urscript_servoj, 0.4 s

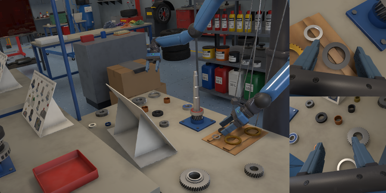R joints 54 28 53 47 -99 71, 478 -489 203, 44 63 -64, 82 -57 0, 57. L joints 1 -26 79 74 -22 88, 337 138 28, 68 -35 -64, -46 -89 0, 73. Torso joints 831. Base. Camera 987 1132 695, -24 -90 -37, -95 30 -11
servoj([0.9432, 0.4878, 0.9280, 0.8231, -1.7200, 1.2349]) # right
rq_move(100) # right
servoj([0.0124, -0.4534, 1.3738, 1.2981, -0.3851, 1.5365]) # left
rq_move(58) # left
set_torso([0.831])
set_base([0.000, 0.000, 0.0000])

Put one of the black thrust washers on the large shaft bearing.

servoj([0.0118, -0.4536, 1.3742, 1.2975, -0.3846, 1.5374]) # left
rq_move(134) # left
set_base([0.000, 0.000, -0.0005])
